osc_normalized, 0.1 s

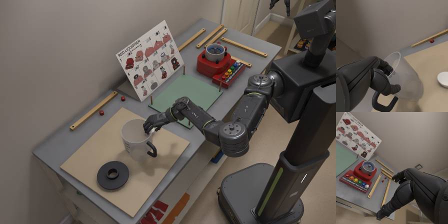R 449 -153 1286, 0 0 -100, 94 35 0, 81, tips 13 -10 103, 18 88 105, 3 90 105, -11 90 102, -24 88 86. L 212 631 1018, 9 30 -95, -29 -91 -31, 28, tips 13 -19 105, 17 -59 105, 3 -60 105, -11 -60 102, -23 -62 92. Base. Camera -588 881 2051, 62 -25 -74, -39 -92 -1

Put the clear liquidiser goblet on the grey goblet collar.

[0.000, 0.000, 0.000, 0.000, 0.000, 0.000, -1.00, 0.000, 0.000, 0.000, 0.000, 0.000, 0.000, 0.000, 0.000, 0.000, 0.000, 0.000, 0.000, 0.000, 0.000, 0.000, -0.001, -0.002, -0.021, 0.000, 0.000, 0.000, 0.30, 0.000, 0.000, 0.000, 0.000, 0.000, 0.000, 0.000, 0.000, 0.000, 0.000, 0.000, 0.000, 0.000, 0.000, 0.000, 0.000, 0.000, 0.000]
